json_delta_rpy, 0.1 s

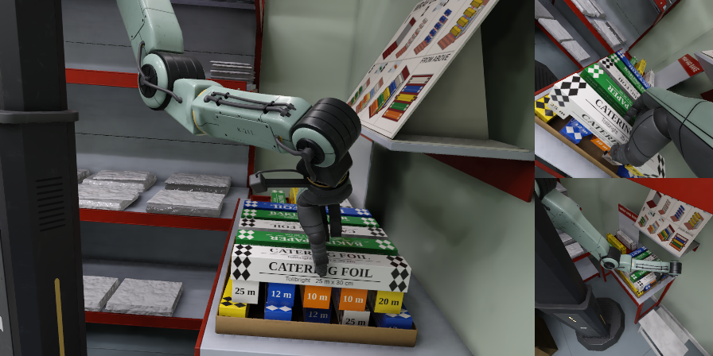R 157 -505 923, 12 -17 -98, 79 61 -1, 31, tips 20 23 149, 20 94 150, 8 52 90, -13 49 80. Base. Camera -382 -790 1210, 77 59 -25, 62 -78 7

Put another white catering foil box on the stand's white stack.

{"arm": {"grip": 0.24, "thumb": {"thumb_x": 0.1, "thumb_y": 1.9, "thumb_z": 0.0}}}
